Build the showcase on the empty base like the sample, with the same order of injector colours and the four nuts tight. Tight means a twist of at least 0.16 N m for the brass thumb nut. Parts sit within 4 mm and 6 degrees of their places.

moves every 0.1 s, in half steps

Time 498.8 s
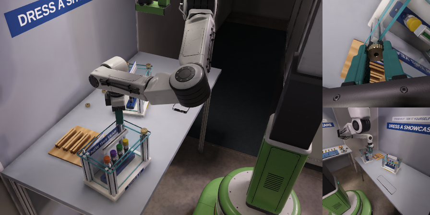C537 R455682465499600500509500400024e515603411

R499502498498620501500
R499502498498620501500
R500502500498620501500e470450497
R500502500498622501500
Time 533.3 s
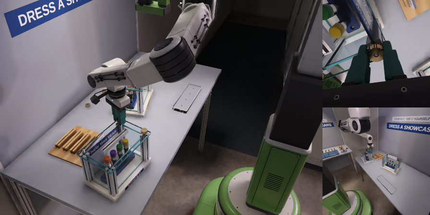C537 R455683465500600501433499574024e503584410

R500498500500546500500
R500498500500548500500
R500498500500536500500
hold
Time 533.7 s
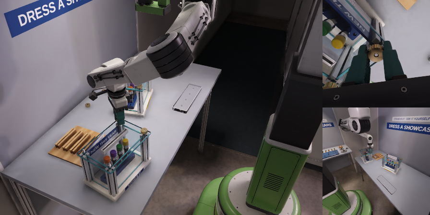C537 R455683465500600501456500590024e501582411

hold
hold
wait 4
R502496499501520502500
R502496499501534502500e494480501
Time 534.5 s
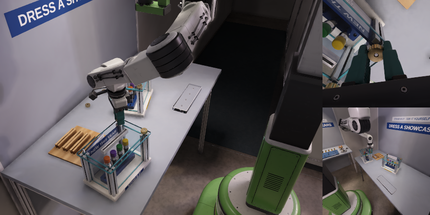C537 R455683465500600501461499592024e501581411

R502498499500526500500
R500498500500512500500
hold
hold
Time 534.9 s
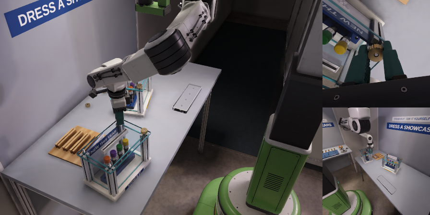C537 R455683465500600501471499596024e500579411

R500498500500502500520
hold
hold
hold
hold
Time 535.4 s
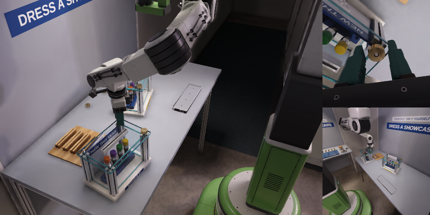C537 R455683464500600501472499596042e500579411

hold
R500494500
R501468502
R498444510500496500500
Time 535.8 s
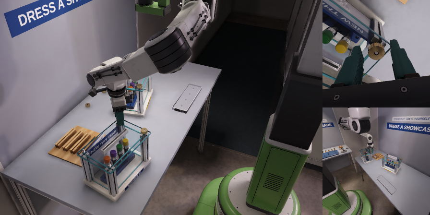C537 R455680465500600501472499596044e500577411

R487446542503482501500
R474464579507466501500
R464486601509458500500e441548520
R463498609511454499500e438576528
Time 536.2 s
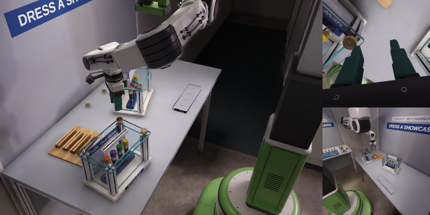C537 R450672479499600505453495588044e493578414

R463504609511454499500e435578536
R463504609511454499500e427560546
R462504609511452499500
R462504609510452497500
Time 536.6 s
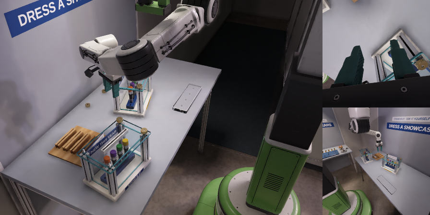C537 R442673502497599512426490566044e478592423

R463504609512454497500
R463504609512454497500
R463504609511454495500
R462504609513454494500
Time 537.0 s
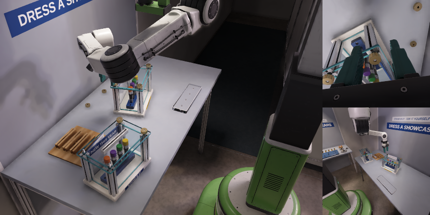C537 R434674526495598518408489537044e464603438

R463508609513454494500e449538578
R464514606512454492500e454536580
R465532599512458492500
R468554591511462495500
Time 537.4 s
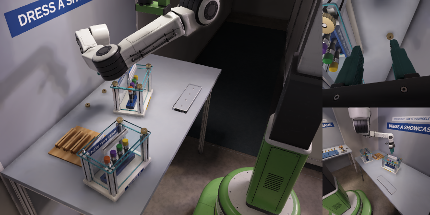C537 R427678548494597524400493504044e454612455

R474570584511466495500
R475574577510468493500
R477568562508472494500
R481556549505478497500e500532551
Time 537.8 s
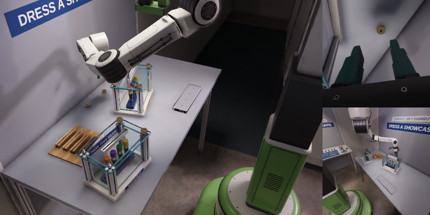C537 R421693565493595529402499480044e453624471

R489532528504488498500
R495510509
hold
hold
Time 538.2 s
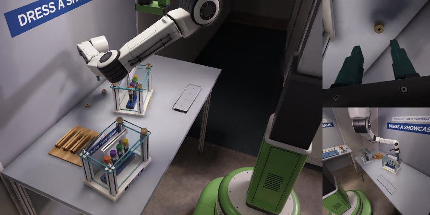C537 R420697568492595530403500475044e453626475

R496514506
R492532515
R491540522501500502500
R491538522
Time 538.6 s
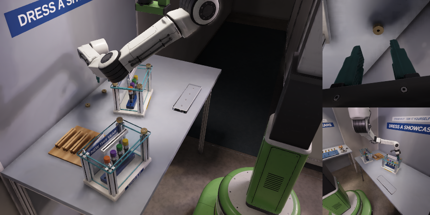C537 R419703571492595530403500475044e453628478

R492538520
R492540520
R493540517
R494542514
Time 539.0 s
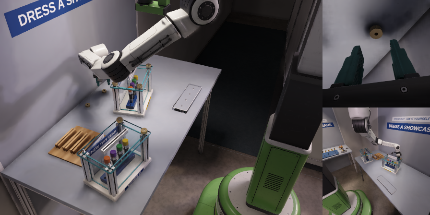C537 R417711575492595530403500475044e454632485

R495542509e502512523
R498542505
R498542501
R500538500
